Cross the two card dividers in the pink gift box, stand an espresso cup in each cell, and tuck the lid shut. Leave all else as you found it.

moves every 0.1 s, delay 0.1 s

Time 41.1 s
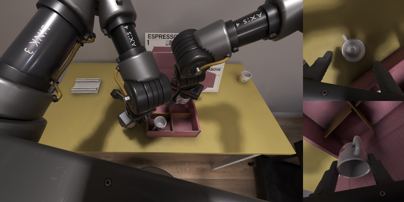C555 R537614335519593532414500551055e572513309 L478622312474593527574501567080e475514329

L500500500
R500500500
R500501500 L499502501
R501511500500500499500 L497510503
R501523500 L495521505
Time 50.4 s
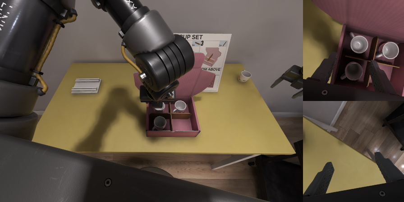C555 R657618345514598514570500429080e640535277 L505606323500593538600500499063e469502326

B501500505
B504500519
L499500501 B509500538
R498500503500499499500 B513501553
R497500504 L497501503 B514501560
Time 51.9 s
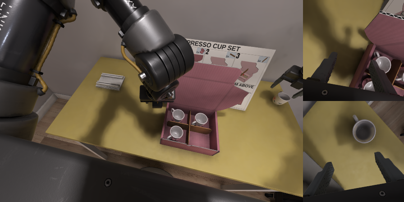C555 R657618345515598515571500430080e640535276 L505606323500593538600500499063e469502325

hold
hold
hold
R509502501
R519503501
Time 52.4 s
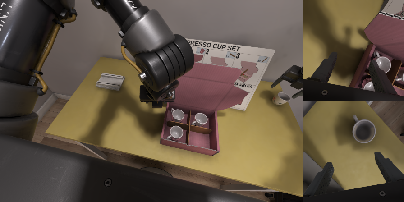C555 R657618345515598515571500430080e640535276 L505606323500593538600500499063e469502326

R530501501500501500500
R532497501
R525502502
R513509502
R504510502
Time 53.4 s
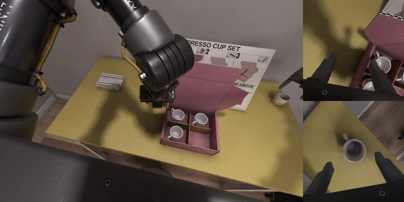C555 R670621346515598515571500429080e638539281 L505606323500593538600500499063e469502326

R502511501500495500500
R505522502500490500500
R506531503500491500500
R505531505500495500500
R503528505
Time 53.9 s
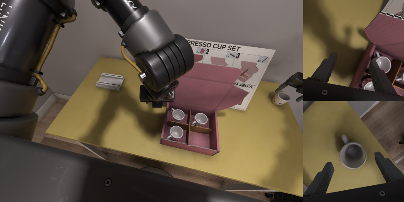C555 R672629347513598516577500436080e637543282 L505606323500593538600500499063e469502326

R502522505
R501513503
hold
R501501499
R500500499500500500469
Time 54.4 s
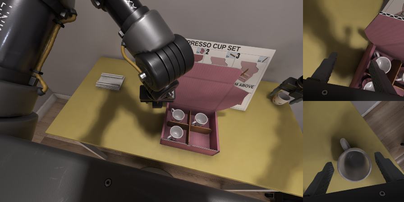C555 R673637349513598516578500437080e634551286 L505606323500593538600500499063e469502326

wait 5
R500500500500500500493
R500500500500500500504
hold
hold
hold
hold
R500488500
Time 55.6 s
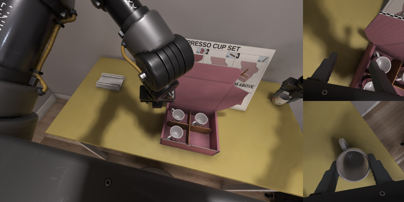C555 R673637349513598516578500437054e634551286 L505606323500593538600500499063e469502326

R500476500
R500468500
R499471499
R499482500
R500493500
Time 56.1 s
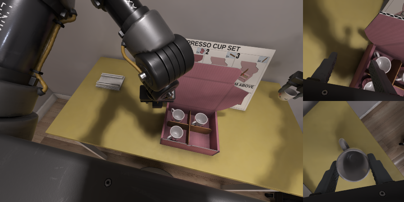C555 R673627349513598516578500437054e635545285 L505606323500593538600500499063e469502326

hold
hold
hold
B496500499
R499499500 B485500497
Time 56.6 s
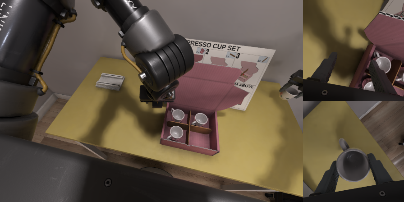C555 R673626349513598516578500437054e635544284 L505606323500593538600500499063e469502326

B470500494
R499497497501500500500 B455500489
B445501486
B441501485
B444501488
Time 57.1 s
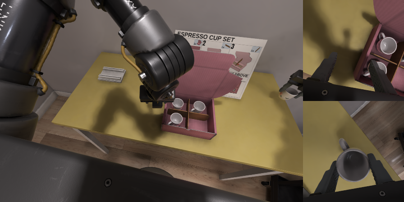C555 R673626349513598516578500437054e635544288 L505606323500593537600500499063e469502328

B452501491
B466501494
B482500497
hold
hold
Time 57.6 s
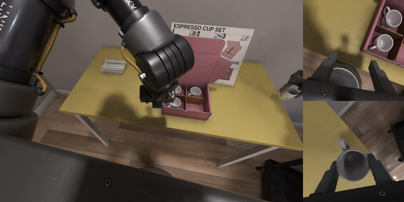C555 R673626349513598517578500437054e635544285 L505606324500593538600500499063e470502327

R500501502
hold
hold
hold
hold
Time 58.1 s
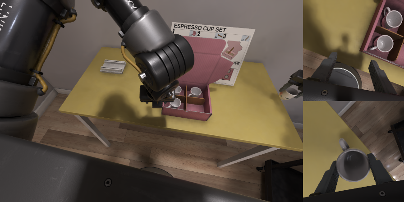C555 R673626349513598516578500437054e635543285 L505606324500593538600500499063e469502326

hold
hold
hold
R498499499
R488498498500497500500
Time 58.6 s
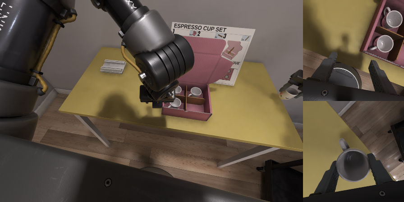C555 R673626349513598516578500437054e635543284 L505606323500593538600500499063e469502326

R476497497500495500500
R461495495499491500500
R451494493499488501500
R444493492499486501500
R441493493499486501500
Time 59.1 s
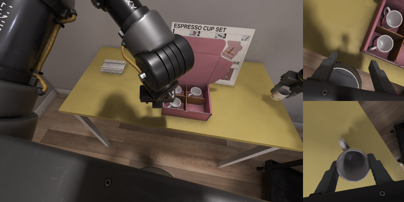C555 R657625347511598517585500448054e640539278 L505606323500593538600500499063e469502326

R440494493499485501500
R441494493499485501500
R440494492499485501500e497491502
R440494492499485501500e493489507
R440494492499485501500e491491510
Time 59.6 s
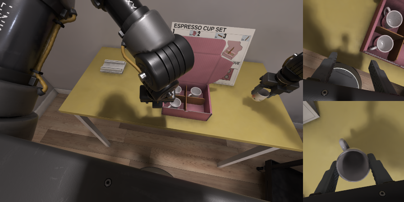C555 R629622343506598518595500470054e641536275 L505606323500593537600500499063e469502326

R440493492499485501500
R440492493500485501500
R441491492500486500500
R441489493500486500500
R441487493500486500500
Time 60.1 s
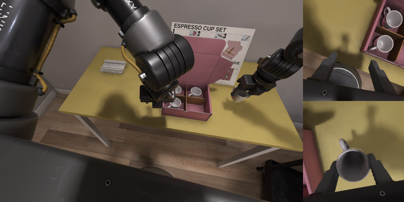C555 R600618340501598519600500494054e636532281 L505606323500593538600500499063e469502326

R442486493500486501500e478486519
R442485492500486501500
R444484492500487500500
R444484492501487500500
R446491493501487500500
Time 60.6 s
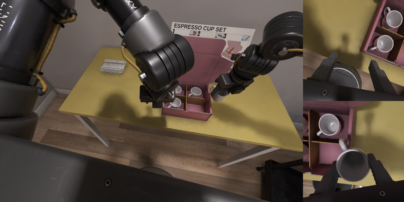C555 R573611336497598519599500516054e625526291 L505606323500593538600500499063e469502326

R451500494501487501500
R466510496501489501500
R483516498501492501500
R495513499
hold
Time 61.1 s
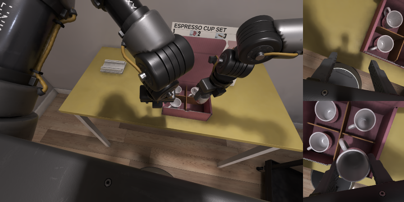C555 R556614334493598520594500534054e614526299 L505606323500593538600500499063e470502325

R500500500500500500500
hold
hold
R500511499e498504502
R500523499
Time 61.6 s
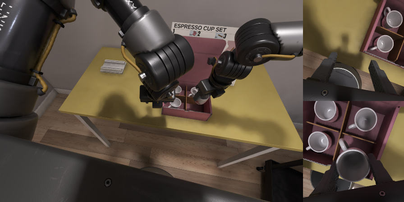C555 R556614334493598520594500534054e614528299 L505606323500593538600500499063e470502326

R500534499
R499537500
R500535500
R500531500
R500523499
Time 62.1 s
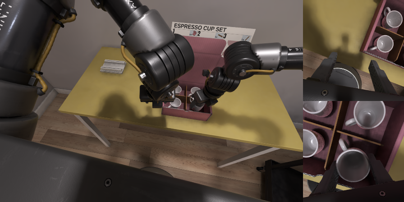C555 R555630334493598519594500534054e613537302 L505606323500593538600500499063e469502325

R500517499
R500508500
hold
hold
hold
R500500499500499500510 L500499503499493496466
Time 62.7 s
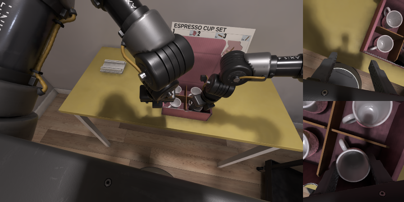C555 R555636334493598520594500534054e613543302 L505606323500593538600500499063e469502326

R500500500500499500508 L500498508498486491500
R500500500 L499496513497477486500
R499498500 L498495516496471483500
R499489500 L499495517494467481500
R500477500 L499495517493466481500
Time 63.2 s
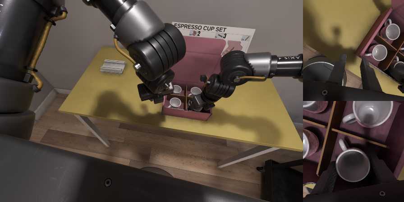C555 R555636334493598519594500535062e613543302 L504605328506594535595485526029e461503329

R500464500e500470496 L499495517492465481500e464505510
R501456500500499499500 L499494517492466482500
R504450503499493498500 L499494517491466482500
R510449507498486497466 L499494516490466483500
R520451515497480496500 L500495517488465483500
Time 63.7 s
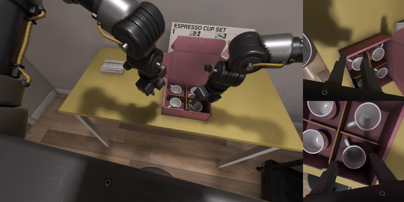C555 R556620334493598519593499537062e614530300 L504603336517594529557467575029e444506334

R529457520497478495500 L500495517488466484500
R534459522497476495500 L500495517487466484500
R535459520497473495500e500469486 L500494517487466485500e472510502
R532457522496472496500e490462488 L499494517485465485500e474510501
R528457526496472496500e480462493 L499494517485465486500
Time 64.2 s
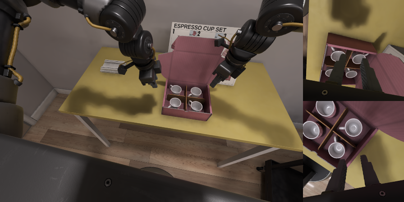C555 R569598342494599512572496569028e616515293 L504600344527594521498478598029e429512337

R525457531497474497500 L498494516484466486500
R524461533497475497500 L499495517483467487500
R523469535497476497500 L499494517482467488500
R521478533497477498500 L499494517481467488500
R513495524498481498500 L498492517481467489500
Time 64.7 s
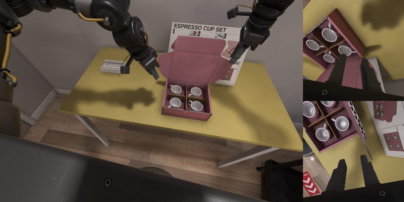C555 R582579357496600504537498593028e602502294 L504597352538591514443511581029e418518337

R506508512499486499500 L497493517480467489500
R502512503 L497491516479467490500
R502507500 L497491516478467491500
L497490516478469492500e489508499
L496490517477469492500e490508499
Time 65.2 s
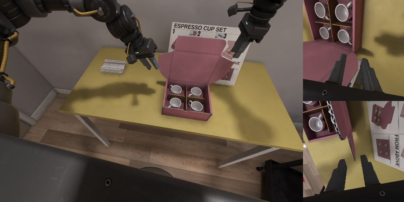C555 R585580363496600501517500598028e594503299 L502593360548588507415544531029e410525337

L495490517476469492500e491508499
L495490517475469493500
L495490516475470493500
L495489516474470494500
L494489516474471495500
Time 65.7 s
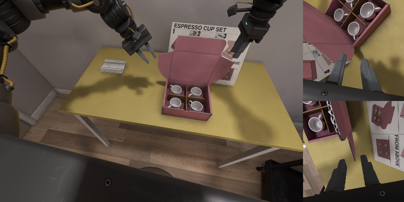C555 R585580363497600501517500598028e594503299 L500588369557582499422553466029e407529337

L495489517473471495500
L498493516472472496500
L502497515471472496500
L507502510472474497500
L511507505474476498500
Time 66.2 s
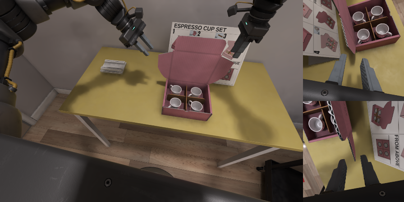C555 R585580363497600501518500598028e594503299 L499584377565576492455530416029e407534339

L511508501478481499500
L508507500484487499500
L505504499492493499500
L502502499497497500500
hold
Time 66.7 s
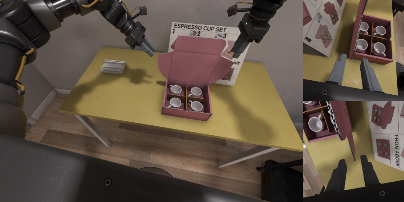C555 R585580363496600501518500598028e594503299 L503588378570571487482500402029e411541340

hold
L500499500
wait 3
L500499500
hold
hold
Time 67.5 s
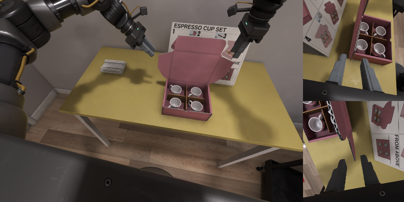C555 R585580363496600501518500598028e594504299 L503587378569571488483500402029e411541340

hold
R501509500 L506506499
R501518500 L513513497
R501526500 L518519496
R501527500 L520520497
R500525500 L518517497
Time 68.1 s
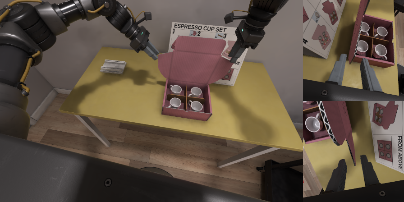C555 R585587363497600501517500598028e596506300 L508592377569571487483500402029e413544341

R498520500 L514514497
R499511499 L508508498
R499504499 L503503499
hold
R500500500500500500492 L500500499501500500492
